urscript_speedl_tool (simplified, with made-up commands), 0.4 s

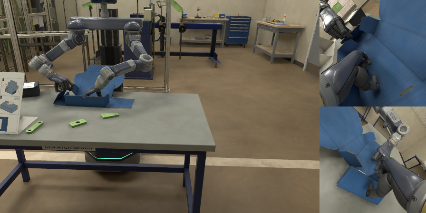R -582 543 1453, 17 99 -1, 98 -17 -6, 29, tips 15 17 106, 16 77 107, 6 44 74, -10 40 66, -22 39 60. L -402 604 1436, 2 100 5, 98 0 -20, 24, tips 18 -20 106, 17 -74 106, 6 -44 73, -10 -41 65, -22 -40 58. Base. Camera 601, 1 40 92, 100 -2 0

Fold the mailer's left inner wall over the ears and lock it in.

right: speedl(in_tool([0.000, -0.093, -0.001, 0.00, 0.00, 0.00]), a=5)
right: rq_move(177)
right: set_thumb([0.000, 0.000, 0.000])
right: set_index([0.000, 0.000, 0.000])
right: set_middle([0.000, 0.000, 0.000])
right: set_ring([0.000, 0.000, 0.000])
right: set_little([0.000, 0.000, 0.000])
left: speedl(in_tool([0.000, 0.000, 0.000, 0.00, 0.00, 0.00]), a=5)
left: rq_move(188)
left: set_thumb([0.000, 0.000, 0.000])
left: set_index([0.000, 0.000, 0.000])
left: set_middle([0.000, 0.000, 0.000])
left: set_ring([0.000, 0.000, 0.000])
left: set_little([0.000, 0.000, 0.000])
set_base([0.000, 0.000, -0.002])
